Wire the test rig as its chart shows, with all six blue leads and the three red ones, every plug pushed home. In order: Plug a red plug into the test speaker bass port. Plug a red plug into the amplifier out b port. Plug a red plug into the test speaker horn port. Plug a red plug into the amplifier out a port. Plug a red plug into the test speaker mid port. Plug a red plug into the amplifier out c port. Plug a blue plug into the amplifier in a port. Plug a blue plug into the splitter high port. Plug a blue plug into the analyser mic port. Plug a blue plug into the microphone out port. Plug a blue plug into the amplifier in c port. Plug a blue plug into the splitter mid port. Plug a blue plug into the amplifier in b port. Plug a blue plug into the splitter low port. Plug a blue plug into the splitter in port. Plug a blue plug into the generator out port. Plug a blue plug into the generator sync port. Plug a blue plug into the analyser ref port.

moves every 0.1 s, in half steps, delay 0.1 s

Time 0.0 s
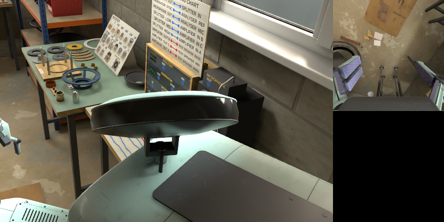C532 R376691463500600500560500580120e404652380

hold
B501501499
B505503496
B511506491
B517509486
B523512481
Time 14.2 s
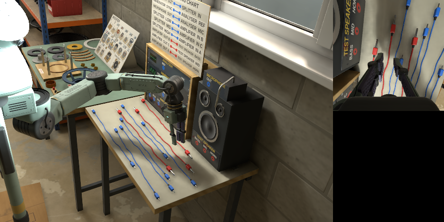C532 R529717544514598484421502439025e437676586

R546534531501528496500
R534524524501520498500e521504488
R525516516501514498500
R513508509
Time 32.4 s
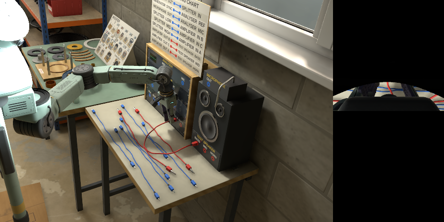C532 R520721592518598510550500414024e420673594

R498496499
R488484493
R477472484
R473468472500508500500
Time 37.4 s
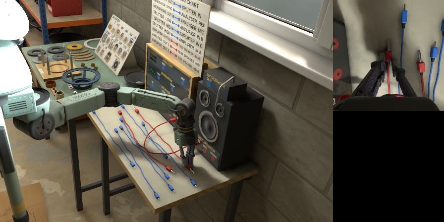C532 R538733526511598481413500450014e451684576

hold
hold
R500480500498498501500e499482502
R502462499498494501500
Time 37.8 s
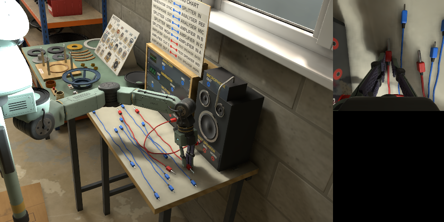C532 R538732526511598481413500450014e451684576

R502462501498482501500
R503474497499472502500
R503484497497466505500
R505486496497464505500
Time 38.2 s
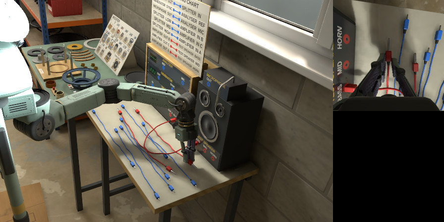C532 R539726525513597482422499438014e451680577

R505486496497462503500
R505484496497462503500
R505484496497462503500e502484499
R505486496497464503500e503480497
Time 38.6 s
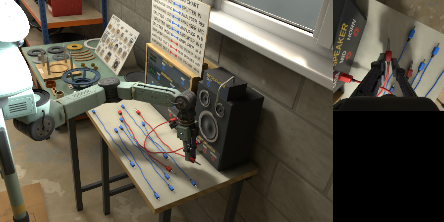C532 R540722525515597483441495419014e451678576

R505486495497464503500
R505486495494464502500
R507484494494462502500
R509488493496462501500
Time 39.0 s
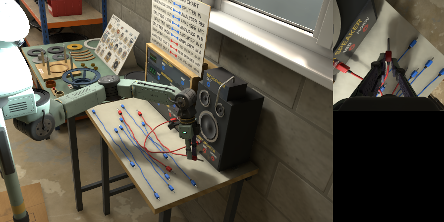C532 R541719524518597484465491407014e452675576

R510490493496462501500
R510492493496464501500
R510494493494464502500e505486495
R510496491494462502500e505488495
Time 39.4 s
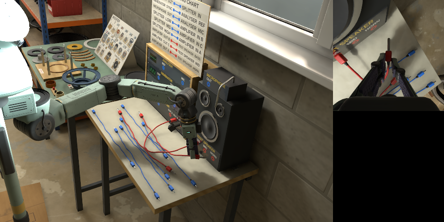C532 R543717522520597487491488401014e453674575

R510500491496462499500
R510504491496464499500
R510506493496464499500
R510508493496462499500
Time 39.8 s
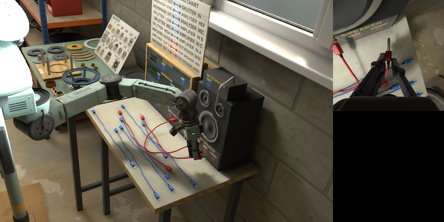C532 R545718520524597489518484403014e454673573

R510512493496462499500
R509512493496466499500e507500494
R510516497496470499500e507498494
R513516502498476499500
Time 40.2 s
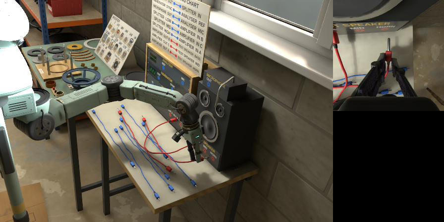C532 R547720519526596493542482411014e455674572

R519520507498486499500
R519522509
R512516507
hold
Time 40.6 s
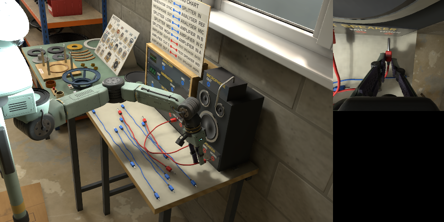C532 R551724520527596493550480416014e457675571

hold
hold
R505500503
R512498505501500502500
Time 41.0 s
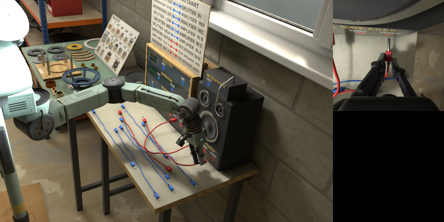C532 R551725521528596494550480416014e457675571

R515498508
R515500510
R517500510501498498500
R519500509
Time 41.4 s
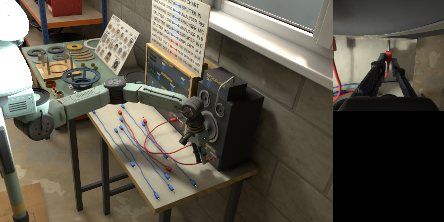C532 R554724523527596494550481416014e458675569

R520500511
R525500514501502498500
R522500512
R525502514
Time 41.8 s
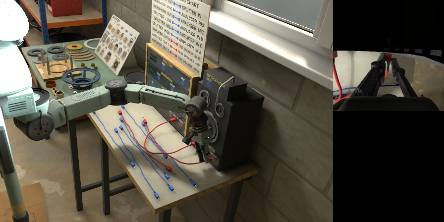C532 R557724524526596494550481416014e460676567

R522502512
R514502506
hold
R510500506e500490500
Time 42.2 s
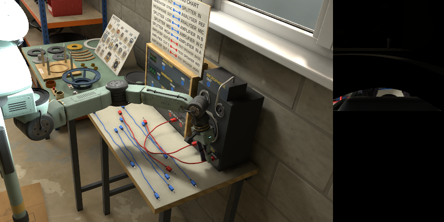C532 R559724525527596494550481415014e461676566

R505500503
R500500500499500498500
R498500499
hold
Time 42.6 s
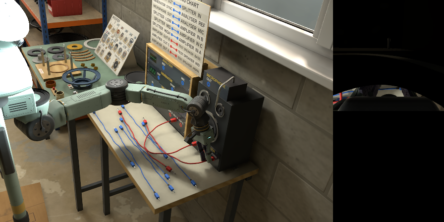C532 R559724525527596494550481416014e461675566

hold
R499500498501500502510
hold
hold
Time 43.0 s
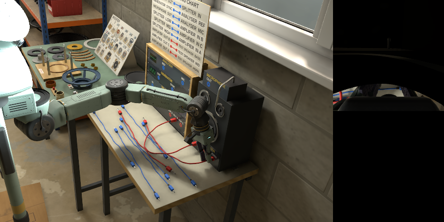C532 R559725525527596495550481415016e461675566

hold
R498496501
R484484496
R469472494500498500500
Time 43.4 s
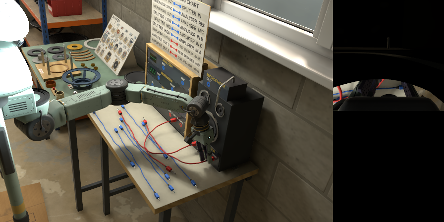C532 R558724525527596495550481415024e461675566

R455466504500492500500
R448468523501482502500
R446474551503472503500e459476539
R449480569503464503500e455476540
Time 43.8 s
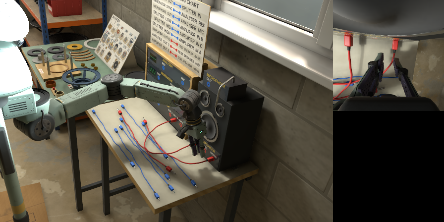C532 R549717527527596498557482420024e455672572

R451482576503462503500e453478538
R449484577504462505500e455480533
R445488578504460507500e453482532
R444492574504460505500e454484530
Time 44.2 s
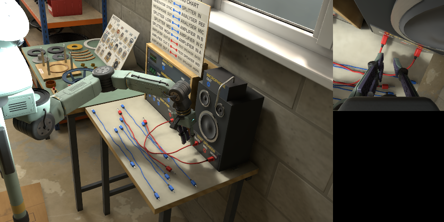C532 R538714543524597507577485438024e445667580

R440498573504460505500
R437504570504460505500
R436510568502460506500
R438514567502462508500e451496524
